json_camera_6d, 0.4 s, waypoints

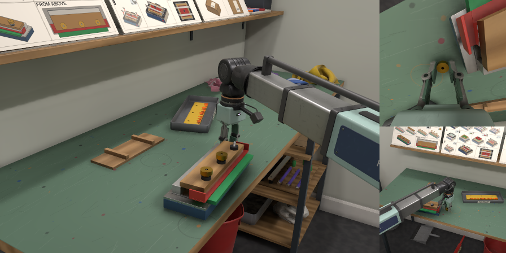R 114 61 1102, -3 93 36, -74 22 -64, 27. Base. Camera 469, 3 -93 -36
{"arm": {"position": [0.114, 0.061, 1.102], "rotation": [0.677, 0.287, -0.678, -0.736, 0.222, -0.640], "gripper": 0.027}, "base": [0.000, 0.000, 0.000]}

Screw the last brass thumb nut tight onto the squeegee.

{"arm": {"position": [0.115, 0.057, 1.101], "rotation": [0.676, 0.286, -0.679, -0.728, 0.122, -0.674], "gripper": 0.021}, "base": [0.000, 0.000, 0.000]}
